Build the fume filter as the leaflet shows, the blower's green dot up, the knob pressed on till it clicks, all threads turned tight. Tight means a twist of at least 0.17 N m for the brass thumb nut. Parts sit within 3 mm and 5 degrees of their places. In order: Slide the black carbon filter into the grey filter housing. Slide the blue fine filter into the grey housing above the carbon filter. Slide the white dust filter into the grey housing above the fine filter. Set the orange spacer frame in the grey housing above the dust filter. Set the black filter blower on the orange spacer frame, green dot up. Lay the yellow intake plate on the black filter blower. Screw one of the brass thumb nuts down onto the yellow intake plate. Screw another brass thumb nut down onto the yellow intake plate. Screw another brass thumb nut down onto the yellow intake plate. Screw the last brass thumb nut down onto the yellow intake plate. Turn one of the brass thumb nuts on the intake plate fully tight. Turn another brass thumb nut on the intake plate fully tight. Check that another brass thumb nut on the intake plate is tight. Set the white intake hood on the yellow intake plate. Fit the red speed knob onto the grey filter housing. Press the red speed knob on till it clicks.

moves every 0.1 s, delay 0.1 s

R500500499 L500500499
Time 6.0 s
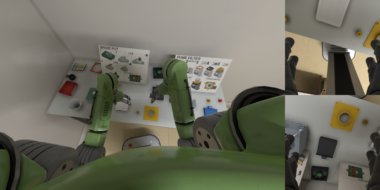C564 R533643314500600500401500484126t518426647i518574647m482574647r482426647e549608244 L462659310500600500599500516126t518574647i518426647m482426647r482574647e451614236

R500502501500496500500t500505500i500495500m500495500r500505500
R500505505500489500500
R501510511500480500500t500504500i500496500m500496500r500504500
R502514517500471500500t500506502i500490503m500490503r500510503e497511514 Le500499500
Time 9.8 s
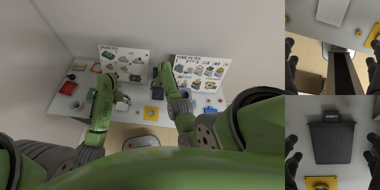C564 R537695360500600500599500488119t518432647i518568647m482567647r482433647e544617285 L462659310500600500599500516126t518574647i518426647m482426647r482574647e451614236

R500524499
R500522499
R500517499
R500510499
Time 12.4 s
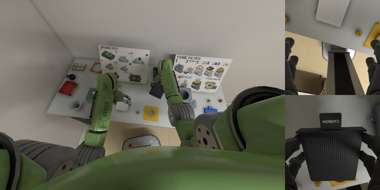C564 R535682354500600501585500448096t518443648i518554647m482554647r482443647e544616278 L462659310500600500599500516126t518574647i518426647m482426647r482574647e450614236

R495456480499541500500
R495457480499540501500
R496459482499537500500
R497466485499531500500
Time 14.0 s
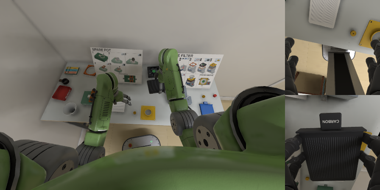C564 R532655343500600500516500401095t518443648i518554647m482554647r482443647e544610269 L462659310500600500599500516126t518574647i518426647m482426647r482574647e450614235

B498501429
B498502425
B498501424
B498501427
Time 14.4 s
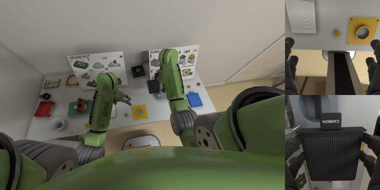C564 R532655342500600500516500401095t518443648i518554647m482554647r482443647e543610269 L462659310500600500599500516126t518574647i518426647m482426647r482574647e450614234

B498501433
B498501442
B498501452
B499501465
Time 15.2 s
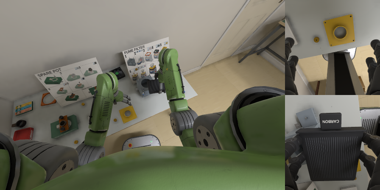C564 R532655343500600500516500401095t518443648i518554647m482554647r482443647e544610268 L462659310500600500599500516126t518574647i518426647m482426647r482574647e450614236

hold
hold
R500506494500506500500
R501514488500514500500
R502525480500524500500
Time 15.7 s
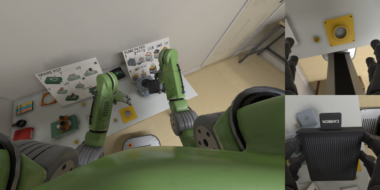C564 R532656342500600500513500401095t518443648i518554647m482554647r482443647e544610268 L462659310500600500599500516126t518574647i518426647m482426647r482574647e451614236

R502533475500531500500
R500538471500535500500
R499539470500537500500
R498540472500538500500
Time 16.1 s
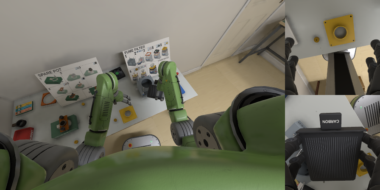C564 R533669333500600500472500404095t518443648i518554647m482554647r482443647e546620258 L462659310500600500599500516126t518574647i518426647m482426647r482574647e450614236

R498541476500538500500
R497540480500537500500
R496537484500535501500
R494532494500528501500
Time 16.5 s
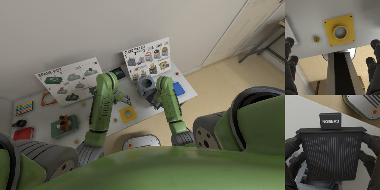C564 R532686323501600500426500433095t518443648i518554647m482554647r482443647e548629248 L462659310500600500599500516126t518574647i518426647m482426647r482574647e451614236

R492525504500520500500
R492516510500511500500
R493509512
R496503508
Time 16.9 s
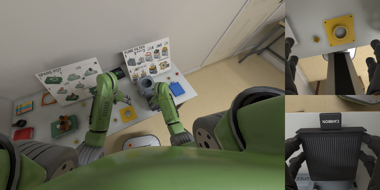C564 R529698323501600499409500459095t518443648i518554647m482554647r482443647e547633249 L462659310500600500599500516126t518574647i518426647m482426647r482574647e450614236

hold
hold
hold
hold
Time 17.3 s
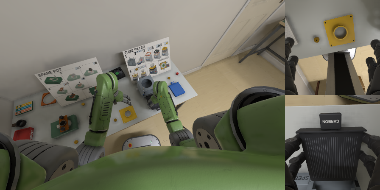C564 R528699325500600499409500459095t518443648i518554647m482554647r482443647e547633251 L462659310500600500599500516126t518574647i518426647m482426647r482574647e451614236

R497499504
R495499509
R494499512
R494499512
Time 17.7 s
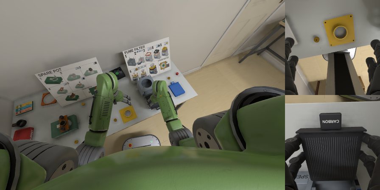C564 R527699327500600499409500459095t518443648i518554647m482554647r482443647e546633253 L462659310500600500599500516126t518574647i518426647m482426647r482574647e450614236

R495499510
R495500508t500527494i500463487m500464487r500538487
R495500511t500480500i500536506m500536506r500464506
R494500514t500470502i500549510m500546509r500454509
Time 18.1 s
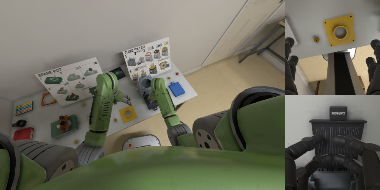C564 R525699331500600499409500459014t518476646i518506638m482507639r482494639e545633258 L462659310500600500599500516126t518574647i518426647m482426647r482574647e451614236

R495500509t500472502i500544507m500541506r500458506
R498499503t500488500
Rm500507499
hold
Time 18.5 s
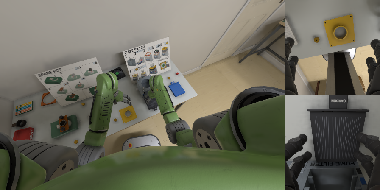C564 R523699336500600499409500459087t518448647i518551647m482550647r482449647e544633262 L462659310500600500599500516126t518574647i518426647m482426647r482574647e451614236

Rt500501500i500500499m500501500r500500499
R500494496t500495500i500505500m500505500r500495500
R501486491500501500500t500489500i500511500m500511500r500489500
R501479485500502500500t500485500i500515500m500514500r500485500
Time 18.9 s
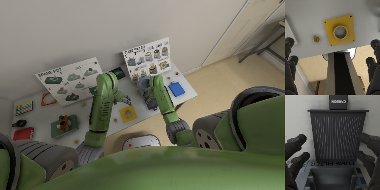C564 R523698335500600499409500459091t518447647i518553647m482554647r482447646e544633262 L462659310500600500599500516126t518574647i518426647m482426647r482574647e451614236

R501475482500502500500
R501481484r500495500
R501492489500501500500
R500504495
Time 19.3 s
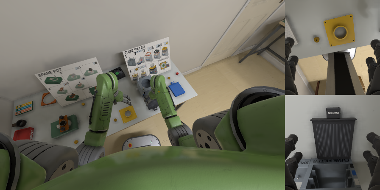C564 R523689329500600500408500461120t518432647i518568647m482567647r482432647e546631256 L462659310500600500599500516126t518574647i518426647m482426647r482574647e451614236

R500511499
R500511500
hold
hold
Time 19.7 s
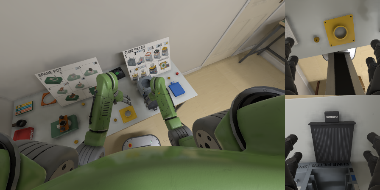C564 R523692328500600500408500462120t518432647i518568647m482568647r482432647e546632255 L462659310500600500599500516126t518574647i518426647m482426647r482574647e451614236

hold
hold
R500509499
R500519499501500500500
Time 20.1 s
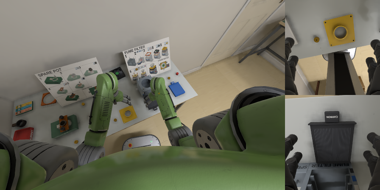C564 R523693328500600500408500462120t518432647i518568647m482568647r482432647e546632255 L462659310500600500599500516126t518574647i518426647m482426647r482574647e451614236

R500524499
R500524499
R500522499
R500518499
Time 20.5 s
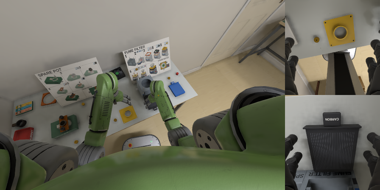C564 R523702328500600500408500462120t518432647i518568647m482568647r482432647e546634254 L462659310500600500599500516126t518574647i518426647m482426647r482574647e451614236

R500510499
hold
hold
hold
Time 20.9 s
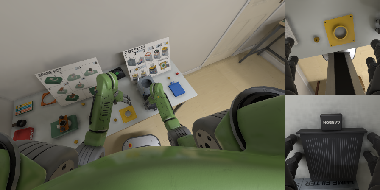C564 R523707328500600500408500461120t518432647i518568647m482568647r482432647e546635255 L462659310500600500599500516126t518574647i518426647m482426647r482574647e451614236

Rt500507500i500495500m500495500r500505500
Rt500512500i500489500m500489500r500511500
Rt500511500i500488500m500489500r500511500
Rt500507500i500491500m500491500r500509500
Rt500499500i500501500m500501500r500499500
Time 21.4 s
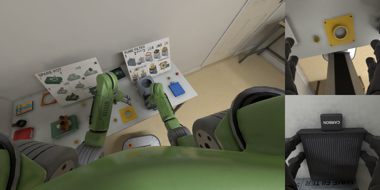C564 R523707328500600500408500462101t518442647i518559647m482558647r482441647e546635255 L462659310500600500599500516126t518574647i518426647m482426647r482574647e451614236

Rt500507502i500480501m500481501r500519501
Rt500522501i500459497m500459497r500541497
Rt500536498i500444489m500444489r500557489
R501496499i500447490m500447490
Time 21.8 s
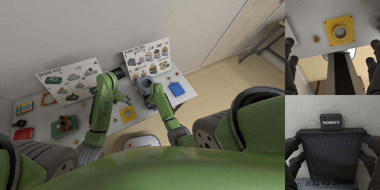C564 R523707328500600500408500461097t518442648i518555647m482555647r482442647e546635255 L462659310500600500599500516126t518574647i518426647m482426647r482574647e451614236

R501488499
R501483499
R502483499
R505487499500499500500
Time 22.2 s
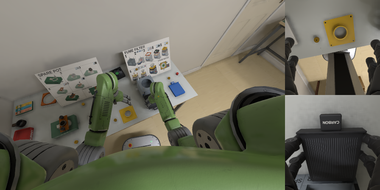C564 R524703328500600501408500462096t518443648i518554647m482554647r482443647e546634254 L462659310500600500599500516126t518574647i518426647m482426647r482574647e451614236

R509490500500498500500
R509494499500498500500
hold
R501499500500499500500
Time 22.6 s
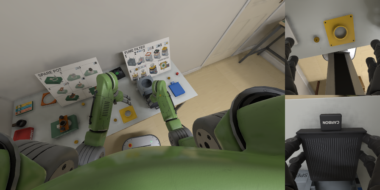C564 R527699328500600500409500460096t518443648i518555647m482554647r482443647e546634253 L462659310500600500599500516126t518574647i518426647m482426647r482574647e451614236

hold
R500499499
hold
R499499501
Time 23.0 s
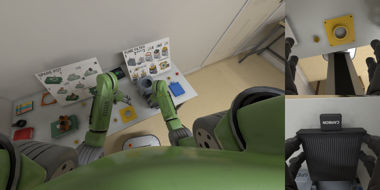C564 R527699328500600500409500459096t518443648i518555647m482554647r482443647e546634253 L462659310500600500599500516126t518574647i518426647m482426647r482574647e451614236

R496499505
R494499508
R495499508
R495499510
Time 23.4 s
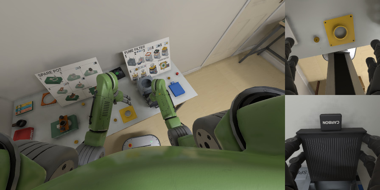C564 R525699331500600500409500459096t518443648i518555647m482554647r482443647e546634256 L462659310500600500599500516126t518574647i518426647m482426647r482574647e451614236

R494499513
R493498516
R492499516
R492499516
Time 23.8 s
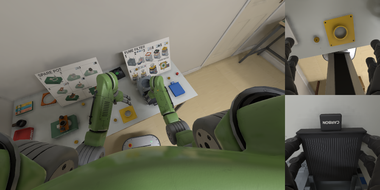C564 R523699337500600500409500459096t518443648i518555647m482554647r482443647e544633262 L462659310500600500599500516126t518574647i518426647m482426647r482574647e451614236

R493499514
R495499510
hold
hold
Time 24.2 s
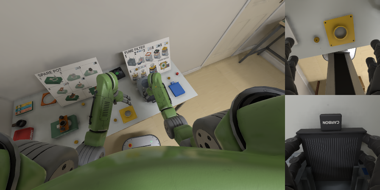C564 R520699342500600500409500459096t518443648i518555647m482554647r482443647e542632268 L462659310500600500599500516126t518574647i518426647m482426647r482574647e451614235

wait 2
Rt500526499i500459495m500459495r500544495
Rt500509501i500486501m500486501r500515501
Rt500499500i500501500m500501500r500499500
Rt500499500i500501500m500501500r500499500
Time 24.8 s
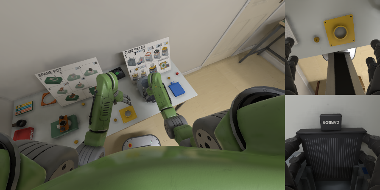C564 R520699342500600500409500459096t518442647i518555647m482555647r482443647e542632268 L462659310500600500599500516126t518574647i518426647m482426647r482574647e451614236

Rt500499500i500501500m500501500r500499500
R500498499t500498500i500501500m500501500r500498500
R501493498t500495500i500504500m500504500r500496500
R501488497t500496500i500505500m500505500r500496500
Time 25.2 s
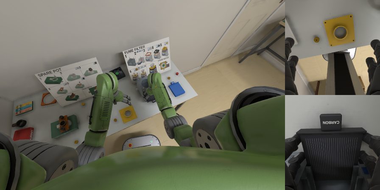C564 R520699342500600500409500459102t518440647i518558647m482558647r482440647e542632268 L462659310500600500599500516126t518574647i518426647m482426647r482574647e451614236

R501487497t500499500r500498500
R501488498r500501500
R501493498r500501500
hold
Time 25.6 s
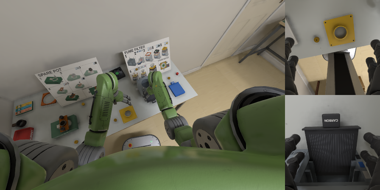C564 R520694341500600501409500459109t518437647i518562647m482562647r482437647e542632267 L462659310500600500599500516126t518574647i518426647m482426647r482574647e451614236

hold
hold
R504499491503500501500t500506500i500496500m500496500r500505500
R508499482506500502500t500511500i500490500m500490500r500511500
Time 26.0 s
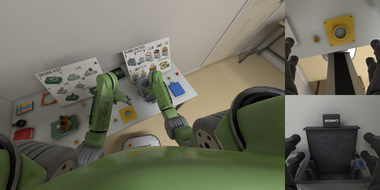C564 R521694341500600500409500459109t518437647i518562647m482562647r482438647e542631267 L462659310500600500599500516126t518574647i518426647m482426647r482574647e451614236

R513499472508500503500t500511500i500489500m500490500r500512500
R515499469509500504500t500507500i500490500m500490500r500505500
R513502473508500504500t500504500i500496500m500496500r500505500
R508507482506500503500t500503500i500497500m500496500
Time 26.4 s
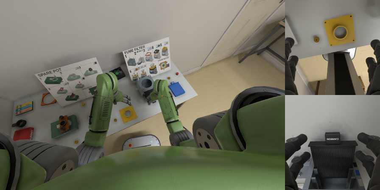C564 R526693331495599512409500459085t518449647i518550647m482550647r482449647e547634251 L462659310500600500599500516126t518574647i518426647m482426647r482574647e450614236

R504515492i500488500m500488500r500514500
R500520499t500497500i500499500m500499500r500501500
R497515507t500499500i500499500m500499500r500501500
R494508512t500501499i500504499m500504499r500495499
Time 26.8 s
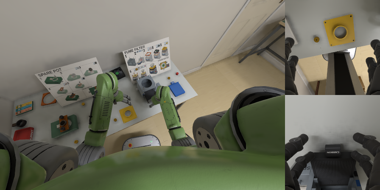C564 R527700328493598516409500459079t518450647i518545647m482545647r482456647e549635243 L462659310500600500599500516126t518574647i518426647m482426647r482574647e451614236

R492501517r500497499
R491499519i500502500m500502500r500497500
R491498520
R491499520m500501500
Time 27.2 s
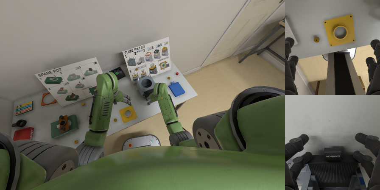C564 R524701336493598516409500459080t518452646i518548647m482548647r482452646e547635250 L462659310500600500599500516126t518574647i518426647m482426647r482574647e450614236

R491499517r500501500
R493498514r500501500
R495498511
R496499508
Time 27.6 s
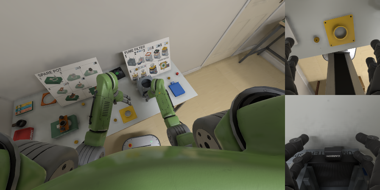C564 R520700343493598516409500459080t518452646i518548647m482548647r482452646e545635258 L462659310500600500599500516126t518574647i518426647m482426647r482574647e451614236

R497499505
hold
hold
hold
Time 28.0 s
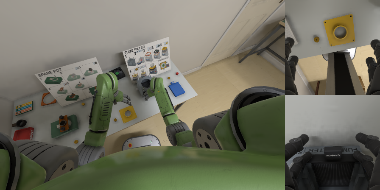C564 R519700345493599516409500459080t518452646i518548647m482548647r482452646e544635261 L462659310500600500599500516126t518574647i518426647m482426647r482574647e450614236

R504499492t500497500i500503500m500504500r500497500
R510498484500498500500t500492500i500509500m500510500r500490500
R519496482499489499500t500487500i500514500m500515500r500485500
R526491488498479499500t500484500i500517500m500516500r500483500
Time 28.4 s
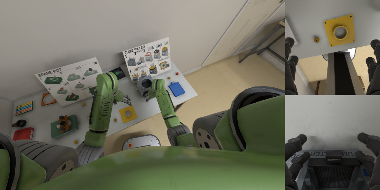C564 R522700340493599515410500456091t518446647i518554647m482554647r482446647e546635257 L462659310500600500599500516126t518574647i518426647m482426647r482574647e451614236

R532487498496469497500r500489500
R536486506495462496500t500494500
R536485512496458495500
R535486514497457494500
